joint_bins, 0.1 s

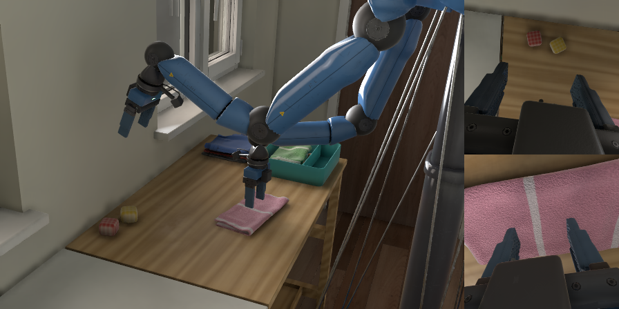R joints -29 10 76 0 -86 -146, 440 -14 51, 0 0 -100, 9 100 0, 63. L joints 9 36 88 3 -102 -7, 686 297 353, 38 0 -93, 1 -100 0, 84. Torso joints 781. Base. Camera -154 1469 875, 39 -84 -39, -90 -43 4

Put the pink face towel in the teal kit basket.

128 129 124 128 131 128 170 128 128 128 128 128 128 227 128 128 128 128
